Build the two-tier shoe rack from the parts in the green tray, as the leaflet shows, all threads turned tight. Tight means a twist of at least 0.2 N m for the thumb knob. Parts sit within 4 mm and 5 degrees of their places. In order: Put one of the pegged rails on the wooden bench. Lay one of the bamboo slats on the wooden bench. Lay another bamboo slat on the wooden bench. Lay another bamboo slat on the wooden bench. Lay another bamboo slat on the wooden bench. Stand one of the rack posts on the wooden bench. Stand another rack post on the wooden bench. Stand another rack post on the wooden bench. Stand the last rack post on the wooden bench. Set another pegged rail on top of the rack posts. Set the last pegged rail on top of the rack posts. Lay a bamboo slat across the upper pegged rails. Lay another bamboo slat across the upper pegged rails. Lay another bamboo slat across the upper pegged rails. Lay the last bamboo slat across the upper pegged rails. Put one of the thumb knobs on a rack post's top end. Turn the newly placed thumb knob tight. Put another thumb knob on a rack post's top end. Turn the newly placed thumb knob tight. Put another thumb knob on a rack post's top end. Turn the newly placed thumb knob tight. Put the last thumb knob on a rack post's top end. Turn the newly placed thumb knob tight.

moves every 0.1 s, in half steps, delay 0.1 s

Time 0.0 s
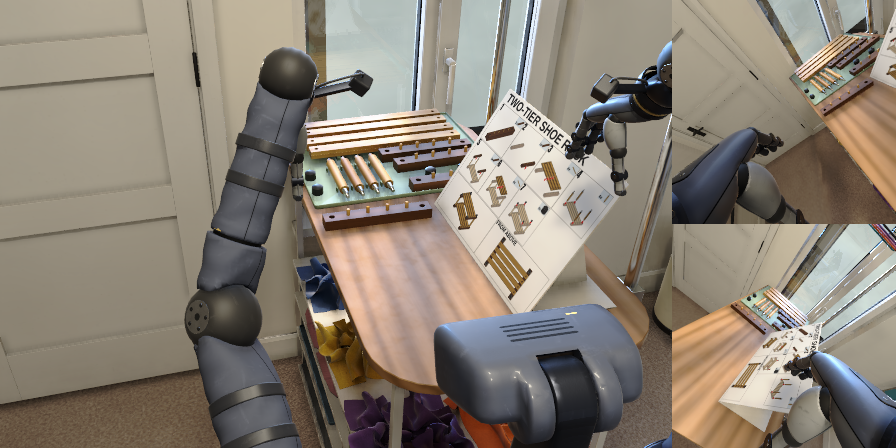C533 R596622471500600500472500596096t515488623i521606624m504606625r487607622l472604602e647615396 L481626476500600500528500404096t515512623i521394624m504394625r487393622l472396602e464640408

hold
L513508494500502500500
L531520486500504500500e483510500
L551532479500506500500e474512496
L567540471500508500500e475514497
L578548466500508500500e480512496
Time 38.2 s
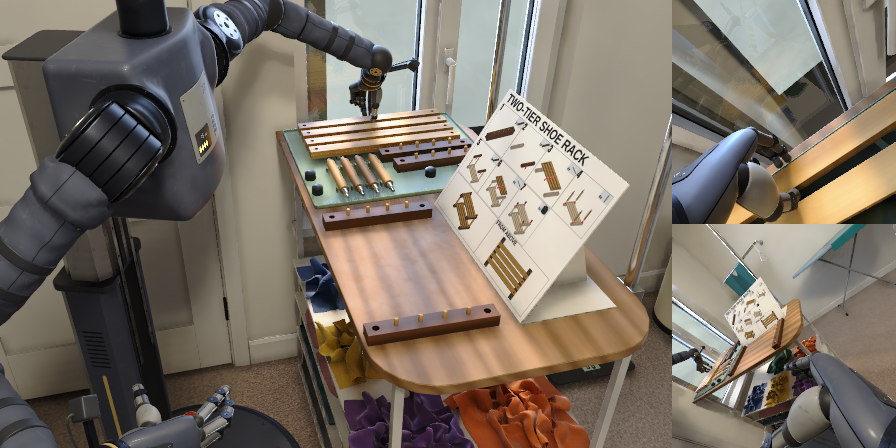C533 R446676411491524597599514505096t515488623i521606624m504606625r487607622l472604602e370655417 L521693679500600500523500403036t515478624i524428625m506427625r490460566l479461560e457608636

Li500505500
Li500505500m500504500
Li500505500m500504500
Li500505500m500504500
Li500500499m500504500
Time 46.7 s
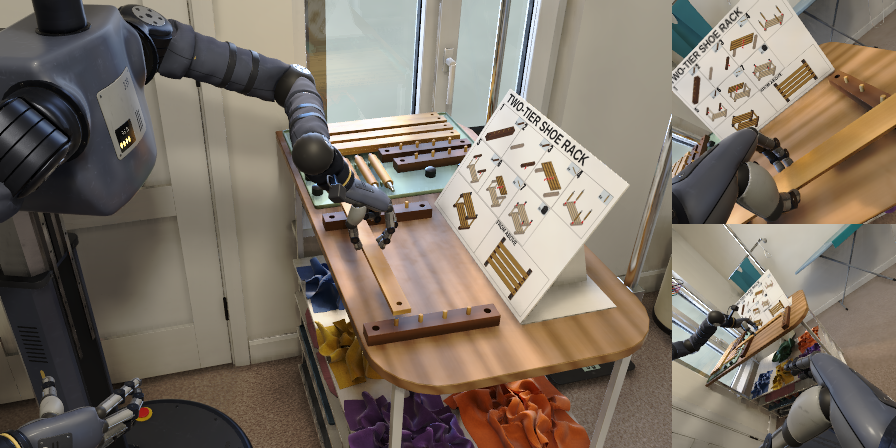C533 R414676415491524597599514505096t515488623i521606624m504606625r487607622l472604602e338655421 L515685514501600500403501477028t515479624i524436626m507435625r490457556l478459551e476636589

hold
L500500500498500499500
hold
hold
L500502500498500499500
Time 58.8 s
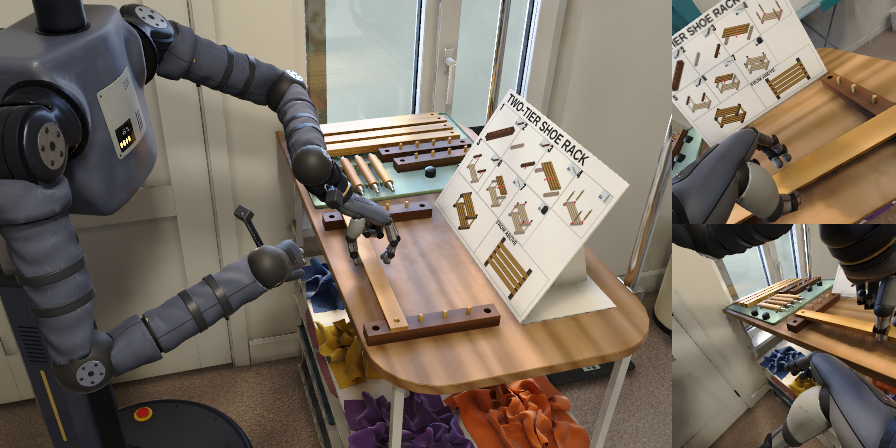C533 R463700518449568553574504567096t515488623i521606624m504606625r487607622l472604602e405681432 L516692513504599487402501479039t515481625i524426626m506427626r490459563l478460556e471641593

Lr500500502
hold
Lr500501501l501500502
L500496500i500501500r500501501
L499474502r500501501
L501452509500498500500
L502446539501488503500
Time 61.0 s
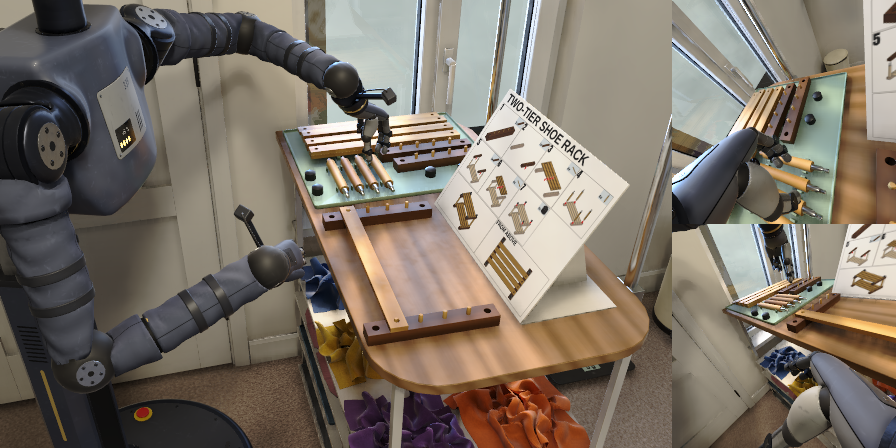C533 R463700518449568553574504567096t515488623i521606624m504606625r487607622l472604602e405681432 L521676595504600494448497414038t515480625i524427626m506427626r490460566l479460559e446619630

L506500610504466501500
L506500610502466501500
L504500609501468503500e490482509
L504500609503468503500
L507500608503468503500
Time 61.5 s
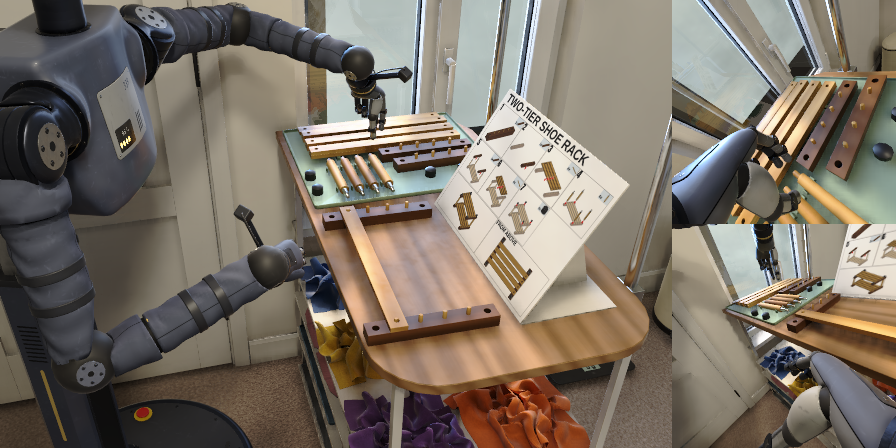C533 R463700518449568553574504567096t515488623i521606624m504606625r487607622l472604602e405681432 L522676625503600496477497403038t515480625i524427626m506427626r490460566l479460559e441615634

L507504608503466503500
L507506608504466501500
L506508604504468501500
L506510595504470501500
L506514584504472501500
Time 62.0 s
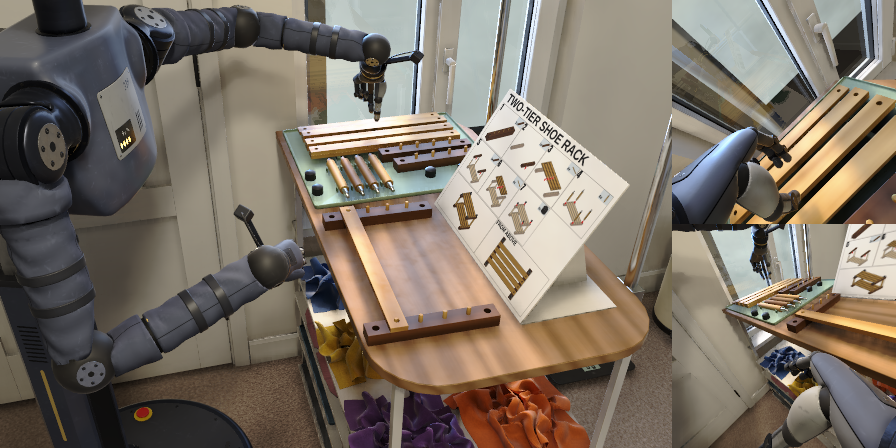C533 R463700518449568553574504567096t515488623i521606624m504606625r487607622l472604602e405681432 L524678654501600499508499400038t515480625i524427626m506427626r490460566l479460559e444616632

L505522564502478501500
L505526543502484501500
L503516520502490501500
hold
hold
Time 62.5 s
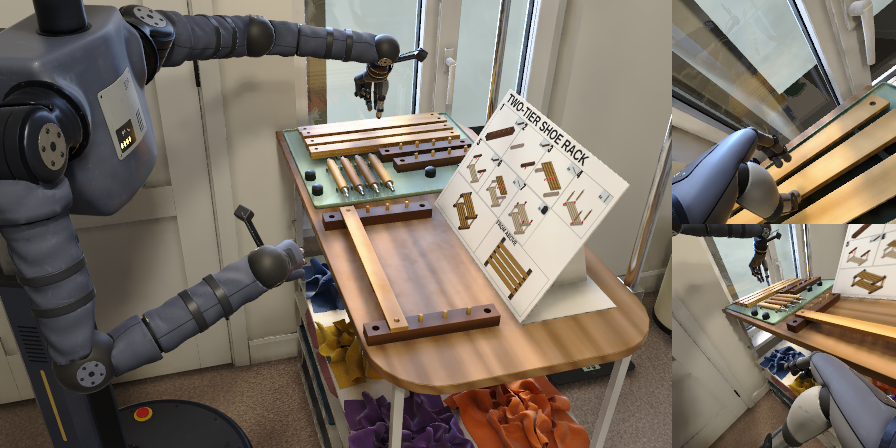C533 R463700518449568553574504567096t515488623i521606624m504606625r487607622l472604602e405681432 L524682667500600499524499403038t515480625i524427626m506427626r490460566l479460559e452620626

hold
L498518499
L498534499502502501500
L500540500
L500534500
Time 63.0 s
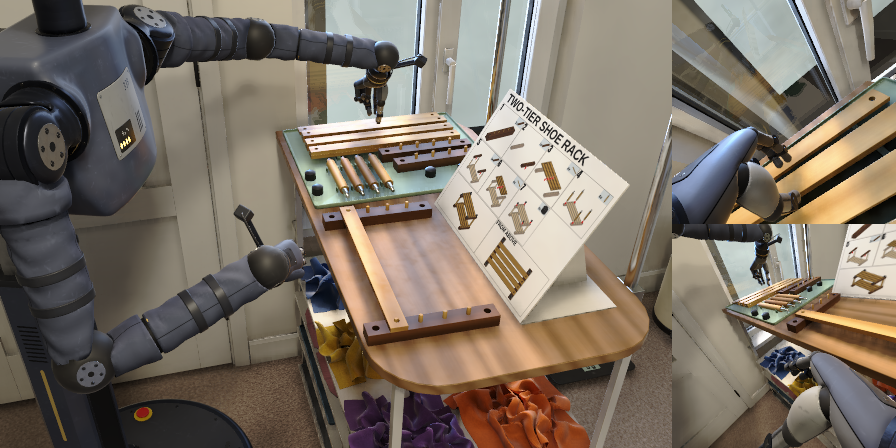C533 R463700518449568553574504567096t515488623i521606624m504606625r487607622l472604602e405681432 L524687667500600500523500403038t515480625i524427626m506427626r490460566l479460559e452622626

L500528500
L500520500
L498512499
hold
hold
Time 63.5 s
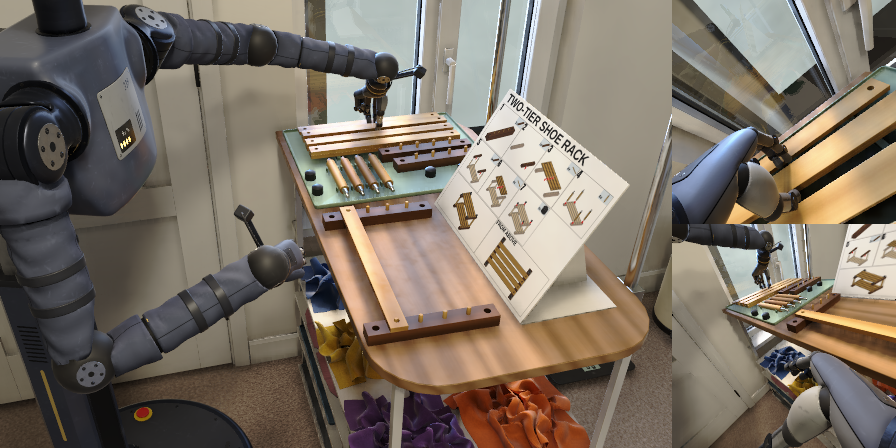C533 R463700518449568553574504567096t515488623i521606624m504606625r487607622l472604602e405681432 L524693667500600501523501403037t515479624i524427626m506427626r490460566l479460559e453624624

Lt500496500i500506500m500505500
Lt500495500m500506500
Lt500495500i500507500m500506500
Lt500501500i500502500m500506500
Lt500497499i499503499m500502499
Lt501492498i499504498m500503498r500500499l500500499
L500498500t501488498i499505499r500500497l500500497
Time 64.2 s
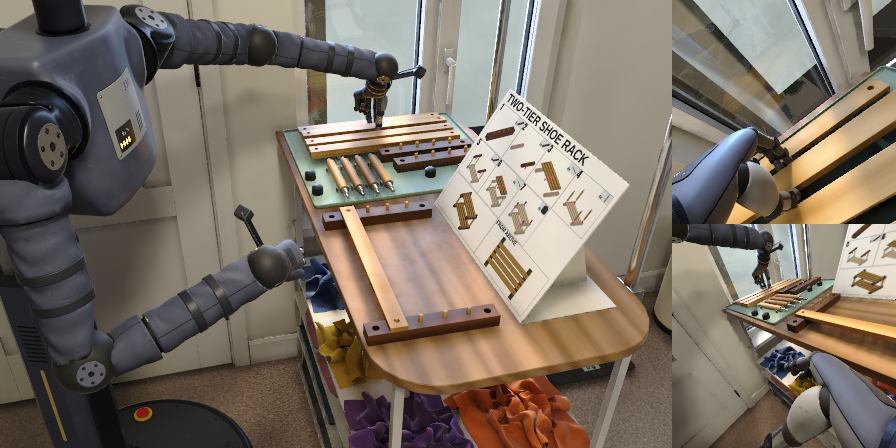C533 R463700518449568553574504567096t515488623i521606624m504606625r487607622l472604602e405681432 L524693667500600501523501403029t515478625i524433626m506434626r490460566l479460559e453625624

L500492500m500503499
L500484500r500500497l501500497
L500472500t500491498m500504498r500500497e497484507
L500462500l501499498e494478510
L498456499r500500497l500500498e493478512
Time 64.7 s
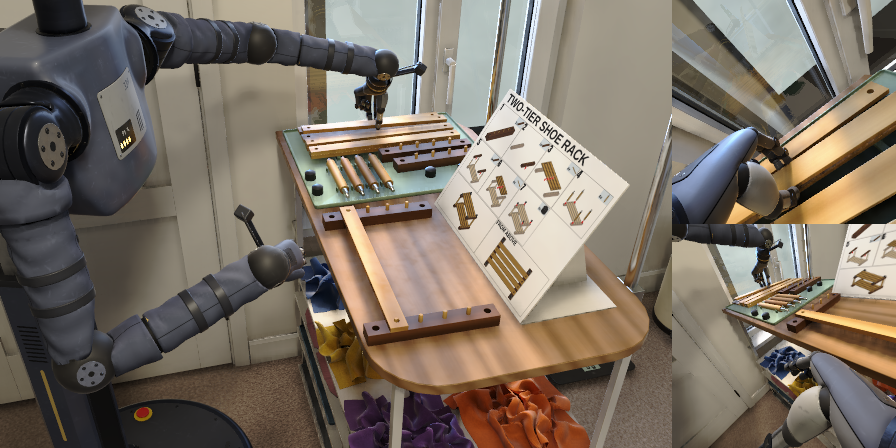C533 R463700518449568553574504567096t515488623i521606624m504606625r487607622l472604602e405681432 L524690667500600501523501403028t515476624i524433626m506433625r490460562l479460555e453623625

L499456497
L500470500t501491498m500504499r500499497l500500498
hold
hold
L500500500r499499499l500499499
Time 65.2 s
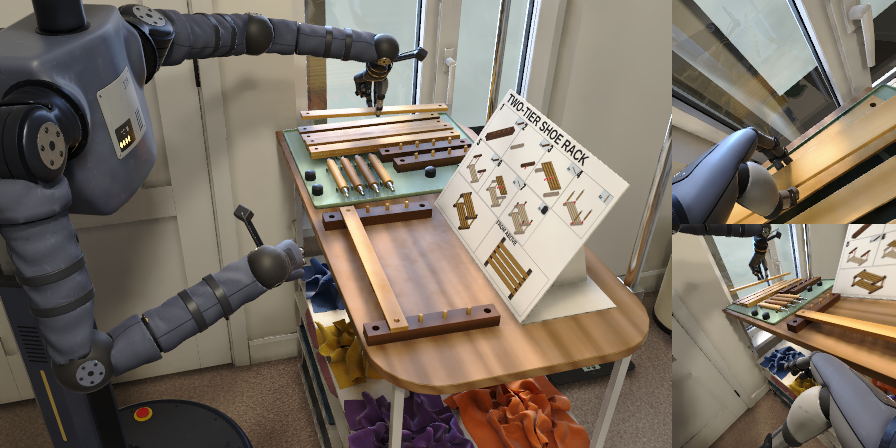C533 R463700518449568553574504567096t515488623i521606624m504606625r487607622l472604602e405681432 L524681667500600501523501403028t515476624i524433626m506433625r490459558l479460552e451619627

L500496496
L494488478500508500500
L488480454500516500500r500499499l500499499
L480476430500522500500
L477478411499528497500
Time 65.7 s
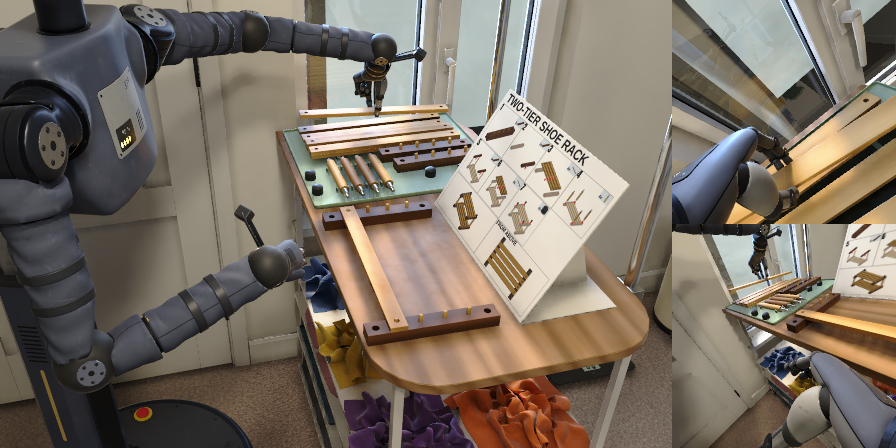C533 R463700518449568553574504567096t515488623i521606624m504606625r487607622l472604602e405681432 L523680662500600501517501402028t515476624i524433626m506433625r490458557l478459551e448618629

L475482400498532499500
L475484394498532499500
L478484392498532499500
L480486393497534501500
L484488393497534501500
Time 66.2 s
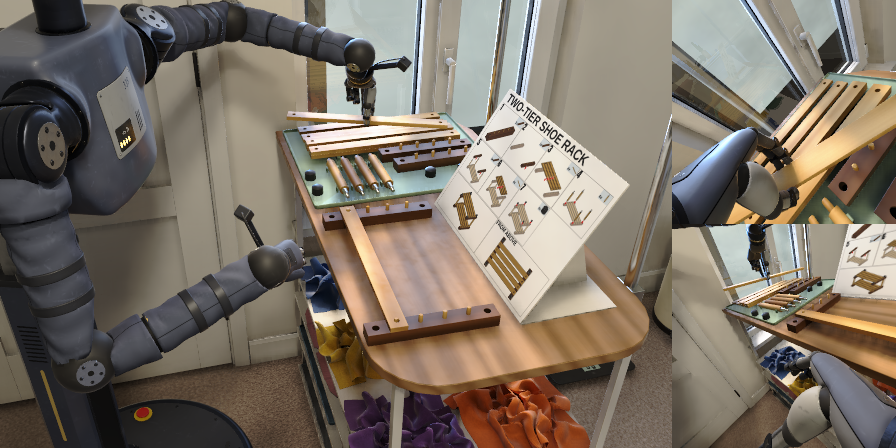C533 R463700518449568553574504567096t515488623i521606624m504606625r487607622l472604602e405681432 L517675636502600501489501401028t515476624i524433626m506433625r490458556l478458551e437614635

L487492392498534499500e505500498
L491494391498536499500e513502494
L495494393498536499500e521508489
L499496392500536500500
L504498392500536500500
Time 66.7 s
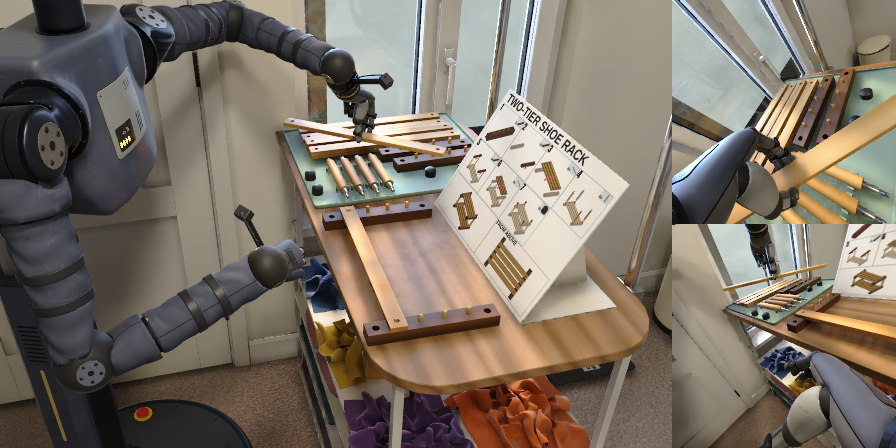C533 R463700518449568553574504567096t515488623i521606624m504606625r487607622l472604602e405681432 L514672607502600499458500409028t515476624i524433626m506433625r490458556l478458551e439614635

L511502390498538499500
L515504392498538499500
L516506394498536499500
L516506394498534499500e551524458
L518508393500532500500e555522453
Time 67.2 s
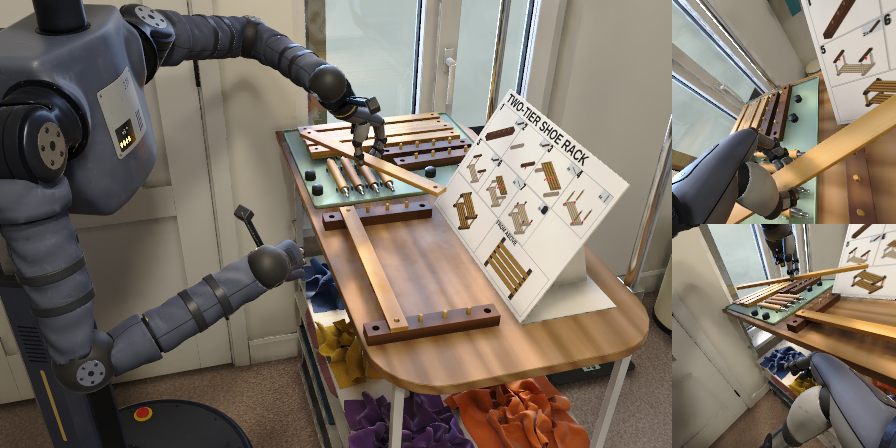C533 R463700518449568553574504567096t515488623i521606624m504606625r487607622l472604602e405681432 L517673578502600498430500429028t515476624i524433626m506433625r490458556l478458551e450622627

L518508393500530500500e555522447
L517508393498528499500
L516510394498528499500
L516512394499526497500
L514514394499526497500
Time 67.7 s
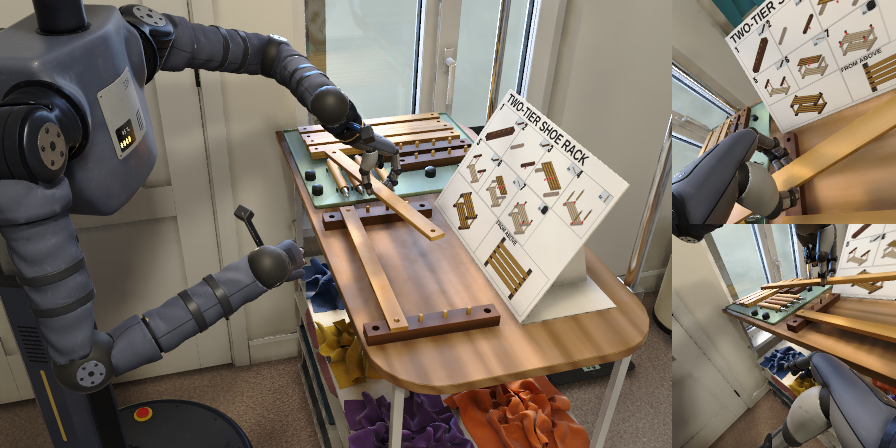C533 R463700518449568553574504567096t515488623i521606624m504606625r487607622l472604602e405681432 L521676549502600497413500451028t515476624i524433626m506433625r490458556l478458551e464628612

L512516397498526499500e539516434
L512520404498524499500e534512436
L511524418499520497500e525514443
L507530434500516500500e516516453
L503534454500512500500t502491498i500506498r500499500
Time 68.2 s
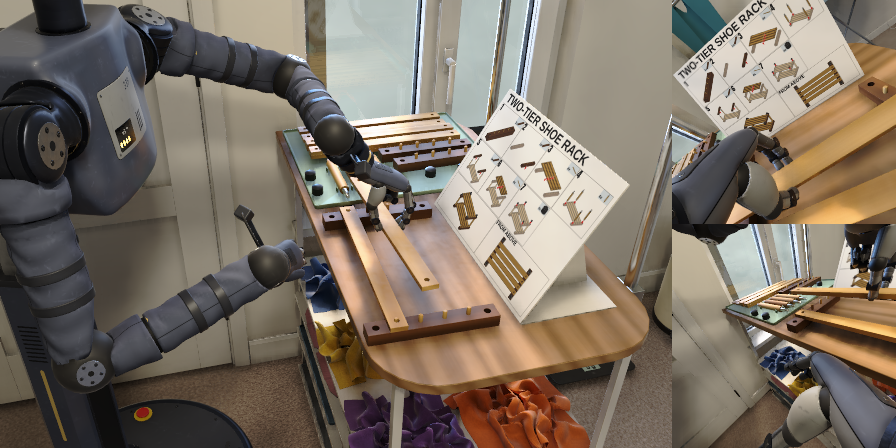C533 R463700518449568553574504567096t515488623i521606624m504606625r487607622l472604602e405681432 L525681523502600497404501472028t515476624i524433626m506433625r490458556l478458551e474633595

L502530473498508499500
L500518489
hold
L499500502
hold
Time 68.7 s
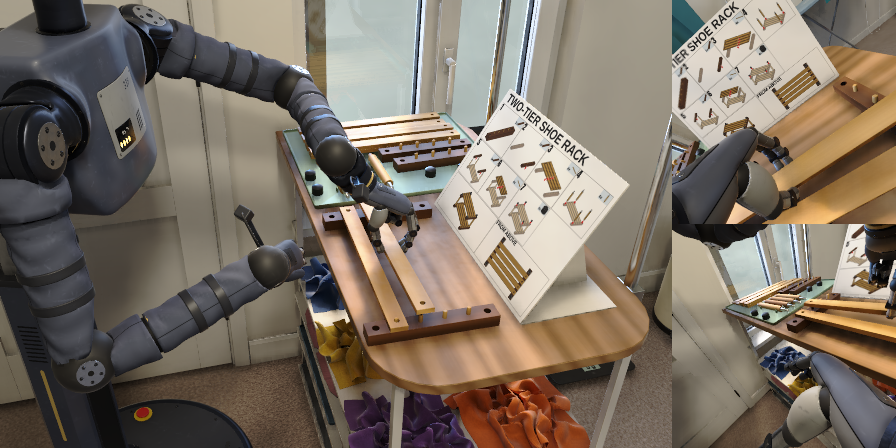C533 R463700518449568553574504567096t515488623i521606624m504606625r487607622l472604602e405681432 L525687516502600496402501478028t515476624i524433625m506433625r490457556l478458551e475636590

L500500500
L501504498504500500500
L501508498506502500500
L500506500
L500506500502500501500
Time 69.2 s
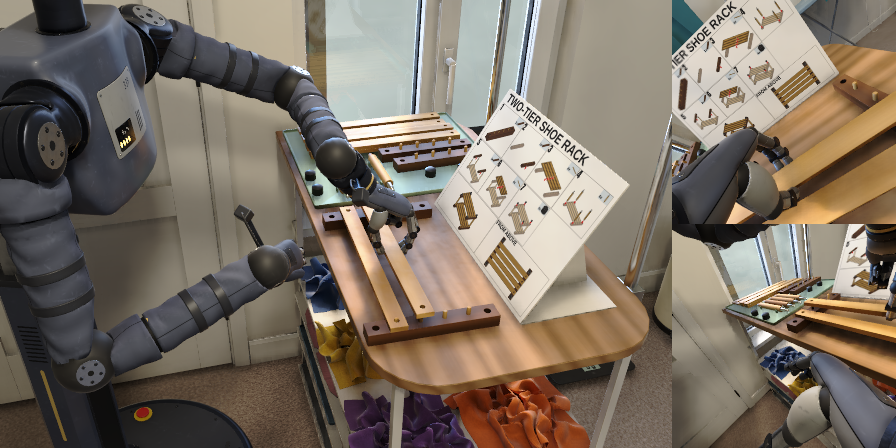C533 R463700518449568553574504567096t515488623i521606624m504606625r487607622l472604602e405681432 L526688516501600499402501479028t515476624i524433625m506433625r490457556l478458551e475637589

L499512502
L500516500
L500510500
hold
L498500499
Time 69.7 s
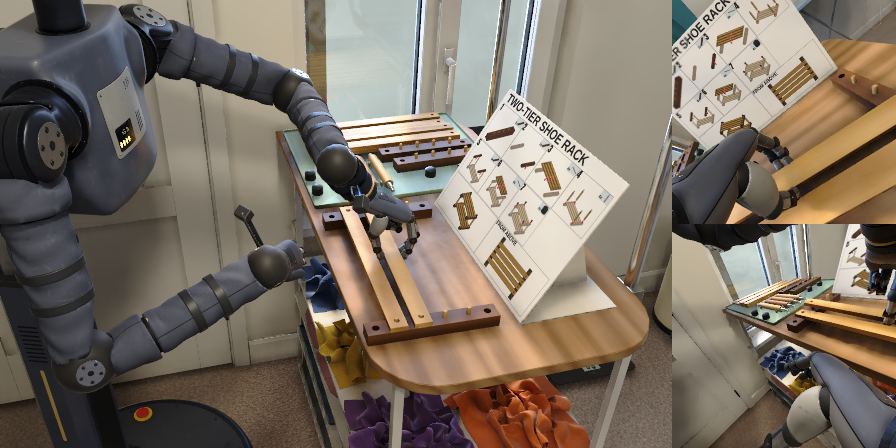C533 R463700518449568553574504567096t515488623i521606624m504606625r487607622l472604602e405681432 L526691516501600499402501479028t515476624i524433625m506433625r490457556l478458551e475638588

hold
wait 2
L498502499498500499500
L498502499496500499500
hold
hold
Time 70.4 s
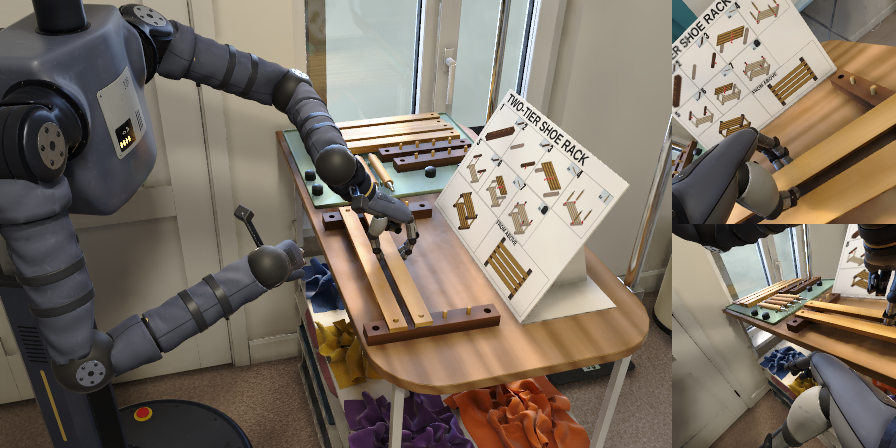C533 R463700518449568553574504567096t515488623i521606624m504606625r487607622l472604602e405681432 L525691516502600498402501479027t515476624i524433625m506433625r490457556l478458551e474638588

hold
L500498500t501493499i499504499m500502500
L502496501t500498500i500501500m500501500
L504496501t500501500i500499500m500499500
L504496501t500502500i500498500m500498500
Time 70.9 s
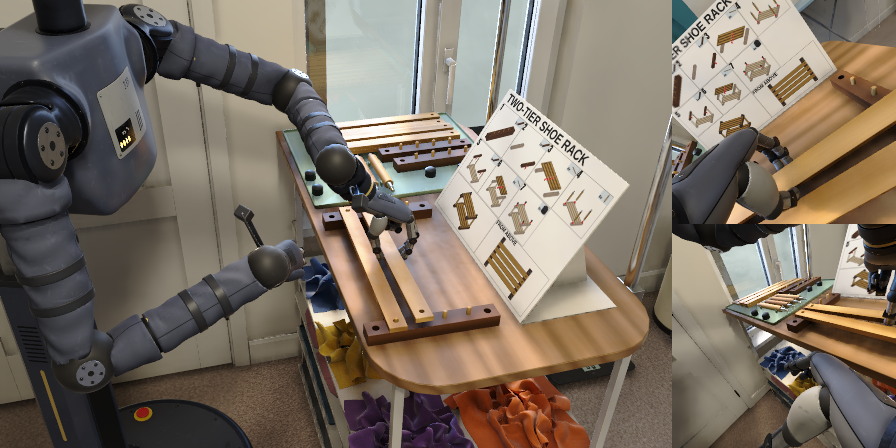C533 R463700518449568553574504567096t515488623i521606624m504606625r487607622l472604602e405681432 L526691516502600498402501479029t515477625i524433626m506432626r490457556l478458551e474638589

L504494501t500503500i500497500m500497500
L504492501t500503500i500496500m500496500
L502492501t500501500i500496500m500496500r500501504l500501501
Ll501502505
Lr500503504l500502504
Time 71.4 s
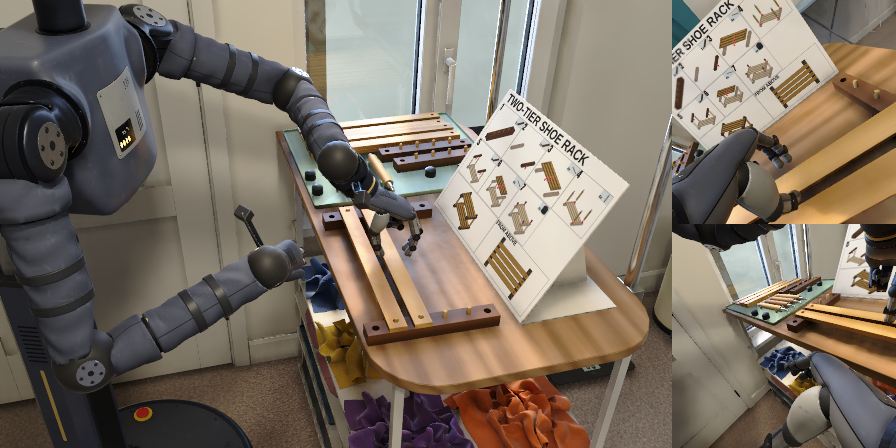C533 R463700518449568553574504567096t515488623i521606624m504606625r487607622l472604602e405681432 L526689516502600498402501479037t515480624i524428626m506427626r490458558l478459552e475638589

Lr500501505l501501506
Li499500500r500501505
L498496499t500499500i499501500m500501500r500499503l501501504
L499476504500498500500r500500502
L499454513500494500500l500500501e509476510
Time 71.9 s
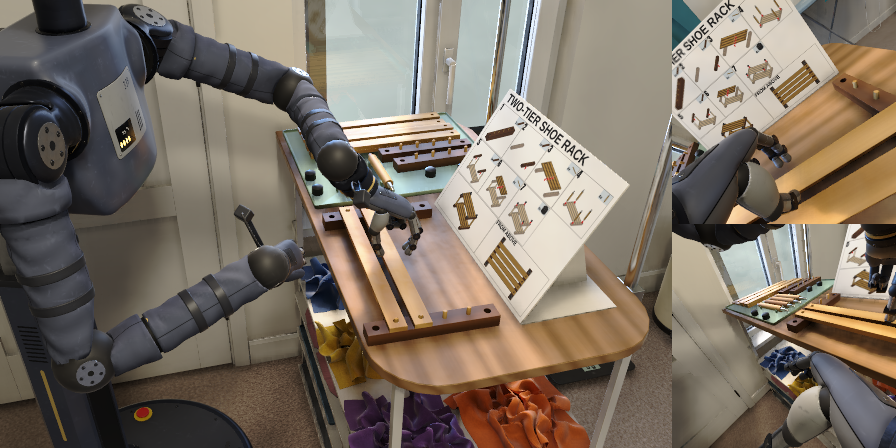C533 R463700518449568553574504567096t515488623i521606624m504606625r487607622l472604602e405681432 L526689516502600498402501479037t515479624i523427626m506427626r490459565l479461559e475637589

L498450544500482500500
L498458577502472501500
L498470598501468503500
L497478606499466502500
L496484608500466500500e468484560
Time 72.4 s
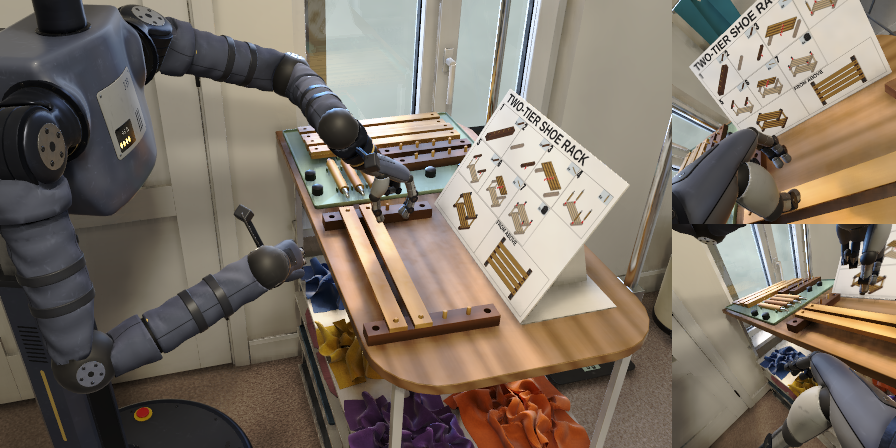C533 R463700518449568553574504567096t515488623i521606624m504606625r487607622l472604602e405681432 L526678533502600498409501458036t515479624i523428626m506427626r490460566l479461560e473632598

L497488606502466501500e469478557
L498490604502466501500e469478552
L499490607500464500500
L499492607499464502500
L501492608501464503500
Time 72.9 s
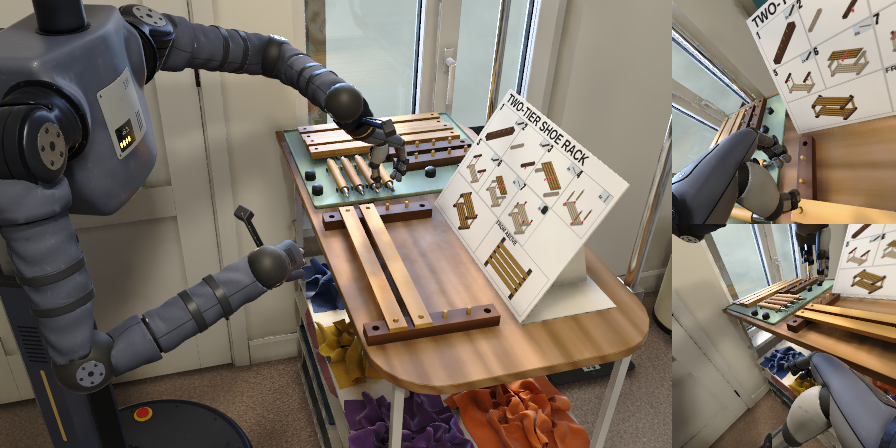C533 R463700518449568553574504567096t515488623i521606624m504606625r487607622l472604602e405681432 L525675562502600498427501431036t515479624i523428626m506427626r490460566l479461560e464628613

L502494608502466501500
L505496607502466501500
L503500607500466500500e470478531
L503500607500464500500
L504500609500464500500
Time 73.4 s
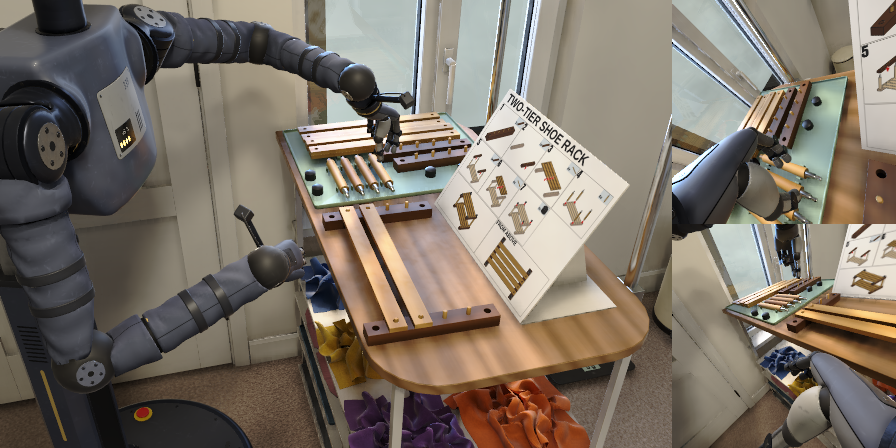C533 R463700518449568553574504567096t515488623i521606624m504606625r487607622l472604602e405681432 L526674591502600499453500412036t515479624i523428626m506427626r490460566l479461560e454623623

L502502608501466503500
L503502607501466503500
L503502607502466501500
L501504608501466498500
L501508606500466500500e493490506
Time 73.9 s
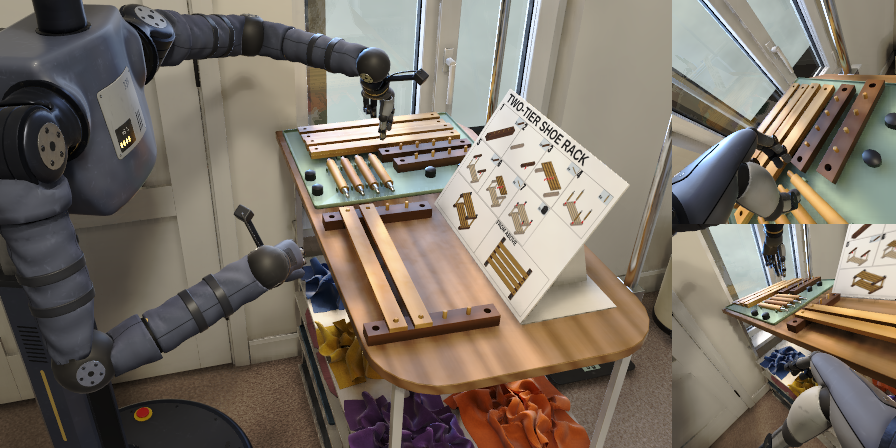C533 R463700518449568553574504567096t515488623i521606624m504606625r487607622l472604602e405681432 L527674621500600500484500401036t515479624i523428626m506427626r490460566l479461560e449620628

L501510606502466501500e504492500
L503510602502468501500
L500516592502470501500
L501520578502472501500
L501526558500478500500
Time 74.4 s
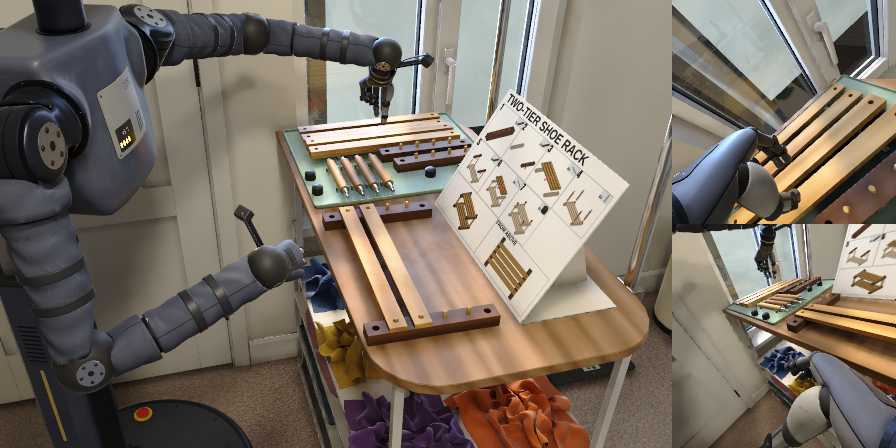C533 R463700518449568553574504567096t515488623i521606624m504606625r487607622l472604602e405681432 L527678648500600500514500401036t515479624i523428626m506427626r490460566l479461560e450619628

L502526539501484498500
L501518520503492499500
hold
hold
hold
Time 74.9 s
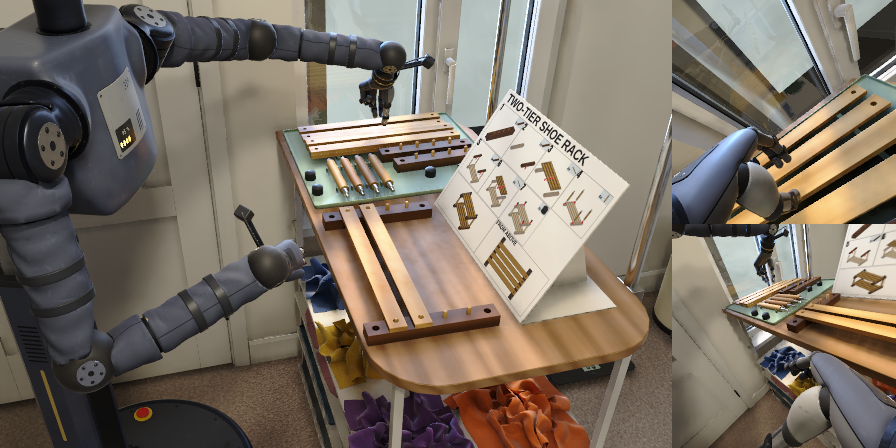C533 R463700518449568553574504567096t515488623i521606624m504606625r487607622l472604602e405681432 L527682655500600500524500403036t515479624i523428626m506427626r490460566l479461560e453622625

L499516497
L499534497
L499540497
L500534500500498500500
L500528500
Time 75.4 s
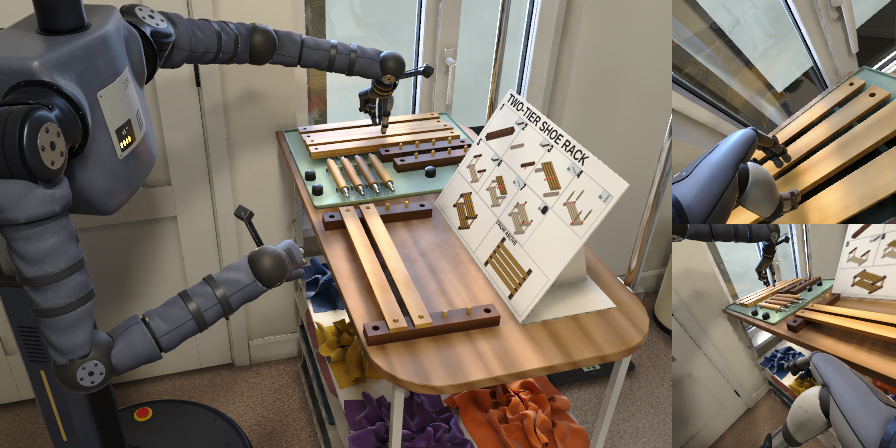C533 R463700518449568553574504567096t515488623i521606624m504606625r487607622l472604602e405681432 L527689655500600500524500403036t515479624i523428626m506427626r490460566l479461560e454624624

L500520500
L500510500
hold
hold
Li500506500m500506500
hold
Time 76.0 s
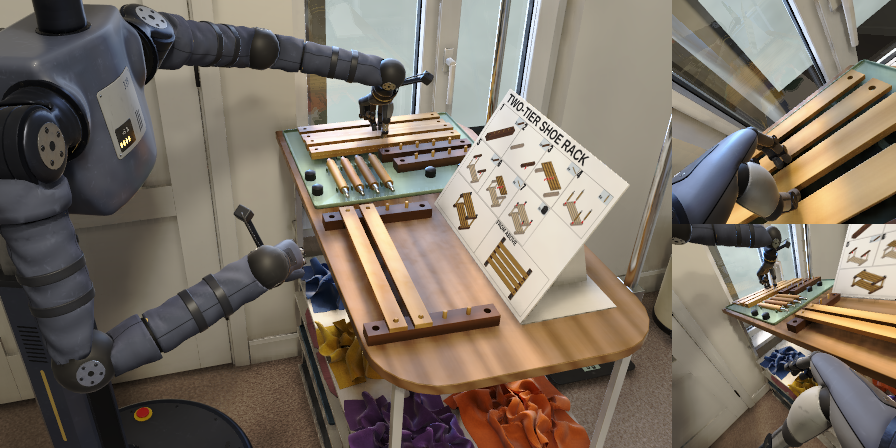C533 R463700518449568553574504567096t515488623i521606624m504606625r487607622l472604602e405681432 L527693655500600500524500403035t515478624i523428626m506428626r490460566l479461560e455626622

Li500506500m500506500
Li500506500m500506500
Lt500499499i500502499m500502499
Lt500493499i500502499m500502499r500500499l500500499
Lt501488498i500503499m500502498r500500497l500500497
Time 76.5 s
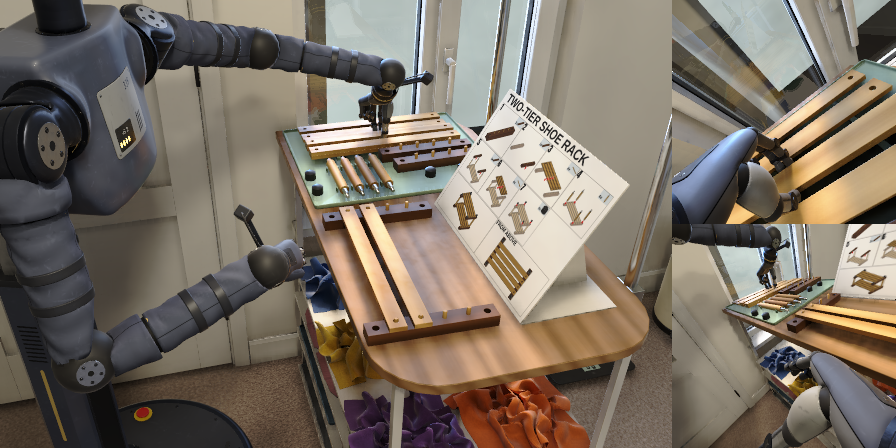C533 R463700518449568553574504567096t515488623i521606624m504606625r487607622l472604602e405681432 L527693655500600500524500403029t515479624i524435625m506435626r490460566l479461560e455626622

Lt501490498l501500497
L498496499t501490499i499505499m500505499r500500497
L498490499t500491499r500500497l501499498
L499478502l501500498
L500466500m499505498r500500497l500500498
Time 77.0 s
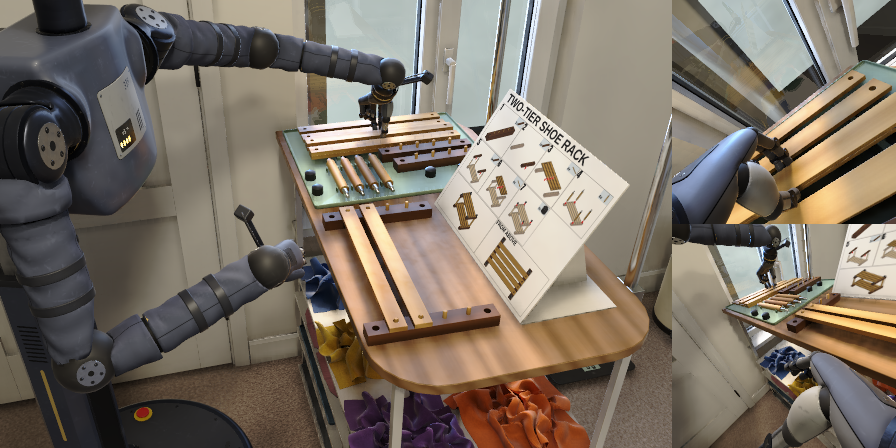C533 R463700518449568553574504567096t515488623i521606624m504606625r487607622l472604602e405681432 L527691655500600500524500403028t515477625i524434626m507434626r490460561l479460556e454626623

L500458500t501491498l500500498
L500454500r500499497l500500498
L500462500
L500480500m500504498l500499498
Lr499499498
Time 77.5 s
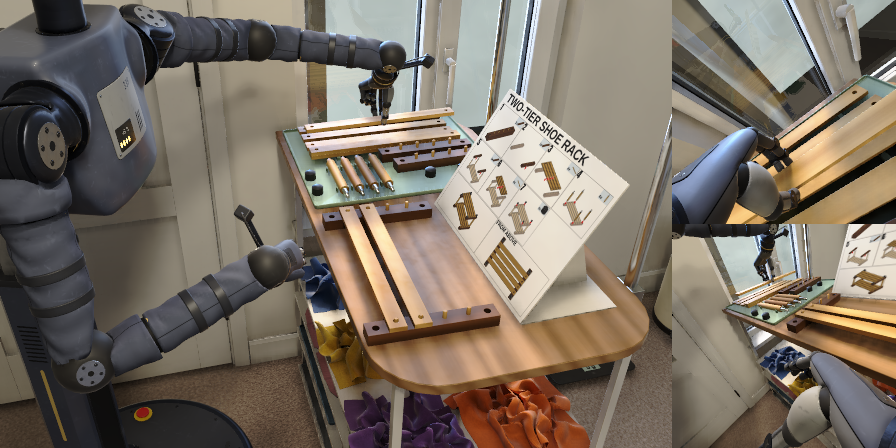C533 R463700518449568553574504567096t515488623i521606624m504606625r487607622l472604602e405681432 L527682655500600500525500403028t515478624i523435626m506435626r490459558l479460553e453622625

hold
hold
L494486478500510500500m500504499r500498499l500499499e483486515
L485470456500520500500
L475462432500526500500
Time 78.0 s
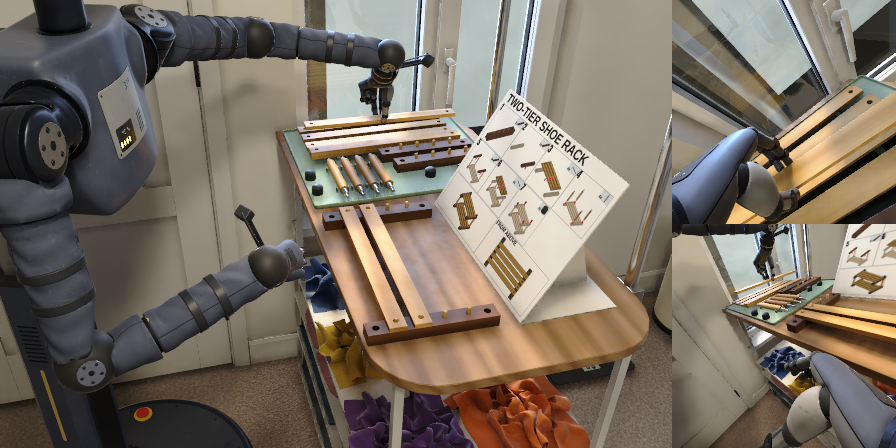C533 R463700518449568553574504567096t515488623i521606624m504606625r487607622l472604602e405681432 L527680652500600500520500402028t515477624i523434626m506434625r490457556l478459551e452621626

L472464414500532500500
L472466403498536499500
L473468399497536501500
L476472396497536501500
L480476393499538502500
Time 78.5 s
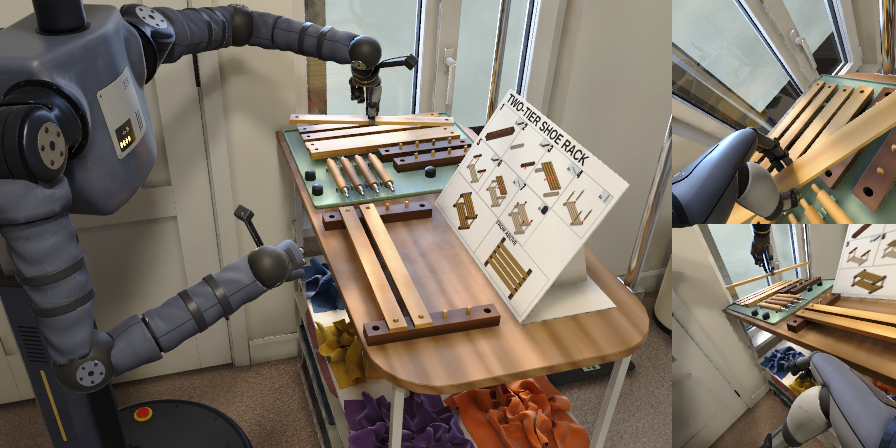C533 R463700518449568553574504567096t515488623i521606624m504606625r487607622l472604602e405681432 L519670628501600500489500401028t515477624i523434626m506434626r490457555l478458551e442616633

L485480391500538500500e508498497
L489482390498538499500e516502491
L494488390497538501500e525508486
L500494390499538502500e534516479
L509500390499538502500e544520470
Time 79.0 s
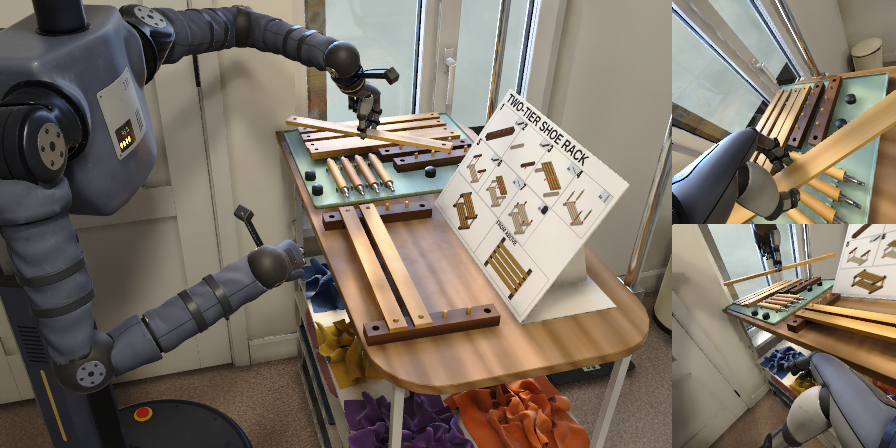C533 R463700518449568553574504567096t515488623i521606624m504606625r487607622l472604602e405681432 L516666599500600500455500411028t515477624i523434626m506434626r490457555l478458551e444616632

L515506390497536501500
L519512391498536499500
L523514393498536499500
L527516394498534499500
L530518396500534500500
